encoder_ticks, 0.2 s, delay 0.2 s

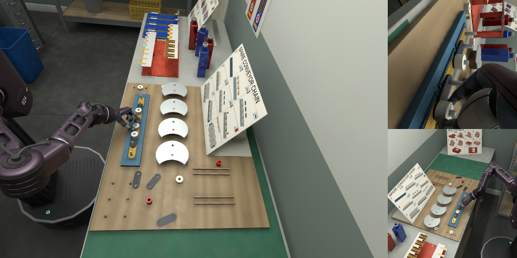R joints 103 62 -116 132 29 -51 23, 493 -169 868, 57 -34 -74, 51 86 0, 11, tips 13 23 105, 12 57 106, 5 37 55, -8 34 49, -18 33 44. Torso joints 545. Base. Camera 500 -714 1527, 27 56 -78, 95 -31 11
3216,2748,727,3553,2382,1465,2314,11,13,23,105,12,57,106,5,37,55,-8,34,49,-18,33,44,545,0,0,2048

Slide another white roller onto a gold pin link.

3216,2749,726,3553,2382,1465,2313,24,12,12,104,12,67,105,5,36,57,-8,33,52,-18,33,46,545,0,0,2048
